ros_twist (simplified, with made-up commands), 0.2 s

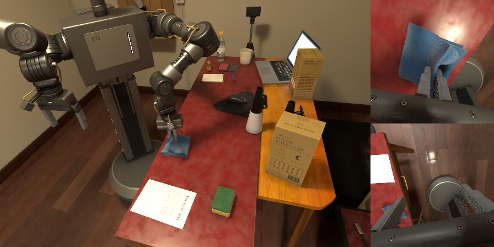R 454 -270 301, 0 0 -100, -64 -77 0, 110. L 465 97 54, 3 5 -100, -52 -85 -6, 9. Camera 1187 -168 757, -70 32 -63, 47 88 -8

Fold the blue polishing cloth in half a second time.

right_twist: {linear: {x: 0.000, y: 0.000, z: 0.000}, angular: {x: 0.00, y: 0.00, z: 0.00}}
right_gripper: {position: 0.110}
left_twist: {linear: {x: -0.023, y: 0.008, z: 0.005}, angular: {x: 0.44, y: -0.32, z: -0.14}}
left_gripper: {position: 0.009}
